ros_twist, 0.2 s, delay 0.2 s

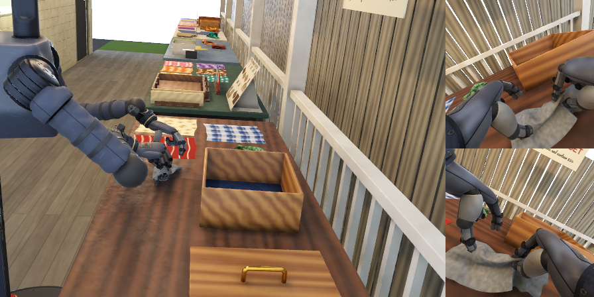R 476 39 70, 52 12 -85, 84 -24 48, 0, tips 15 33 125, 23 47 124, 6 49 125, -10 43 56, -22 41 51. L 511 128 82, 11 -37 -92, -91 33 -24, 68, tips 15 -5 124, 24 -88 125, 7 -88 126, -10 -40 66, -21 -39 59. Base. Camera 152 -1453 686, 32 89 -33, 95 -31 8

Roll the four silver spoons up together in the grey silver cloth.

right_twist: {linear: {x: 0.000, y: 0.000, z: 0.000}, angular: {x: 0.00, y: 0.00, z: 0.00}}
right_gripper: {position: 0.000}
right_thumb: {thumb_x: 0.000, thumb_y: 0.000, thumb_z: 0.000}
right_index: {index_x: 0.000, index_y: 0.000, index_z: 0.000}
right_middle: {middle_x: 0.000, middle_y: 0.000, middle_z: 0.000}
right_ring: {ring_x: 0.000, ring_y: 0.000, ring_z: 0.000}
right_little: {little_x: 0.000, little_y: 0.000, little_z: 0.000}
left_twist: {linear: {x: -0.003, y: -0.020, z: -0.017}, angular: {x: 0.07, y: 0.25, z: -0.04}}
left_gripper: {position: 0.067}
left_thumb: {thumb_x: 0.000, thumb_y: 0.000, thumb_z: 0.000}
left_index: {index_x: 0.000, index_y: 0.000, index_z: 0.000}
left_middle: {middle_x: 0.000, middle_y: 0.000, middle_z: 0.000}
left_ring: {ring_x: 0.000, ring_y: 0.000, ring_z: 0.000}
left_little: {little_x: 0.000, little_y: 0.000, little_z: 0.000}
cmd_vel: {linear: {x: 0.000, y: 0.000}, angular: {z: 0.00}}
